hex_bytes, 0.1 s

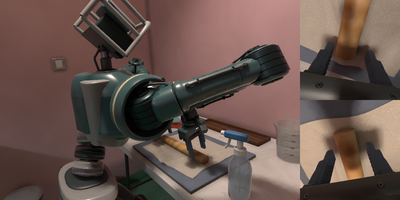R 156 395 729, 19 98 11, -82 22 -52, 55. L 39 398 920, 19 97 13, -83 23 -51, 55. Base. Camera 1209, -2 23 97, 100 9 0

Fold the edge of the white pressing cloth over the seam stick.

7FE8A17F47318037FCB307FC8B27EF734806800B30800800800
